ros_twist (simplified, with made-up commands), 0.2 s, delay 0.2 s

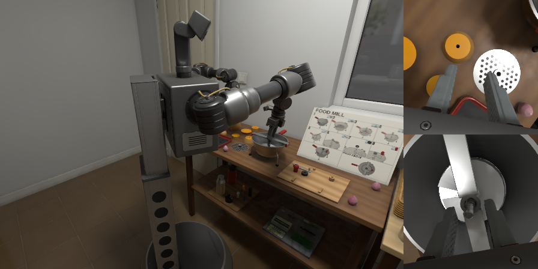R 542 36 141, -7 16 -98, 90 43 1, 34. L 498 281 174, 29 -25 -93, -64 -76 0, 34. Base. Camera -154 -835 623, 28 87 -41, 95 -32 -2

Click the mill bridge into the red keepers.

right_twist: {linear: {x: 0.000, y: 0.000, z: -0.003}, angular: {x: -0.02, y: 0.01, z: 0.00}}
right_gripper: {position: 0.034}
left_twist: {linear: {x: 0.000, y: 0.000, z: 0.000}, angular: {x: 0.00, y: 0.00, z: 0.00}}
left_gripper: {position: 0.034}
cmd_vel: {linear: {x: 0.000, y: 0.000}, angular: {z: 0.00}}
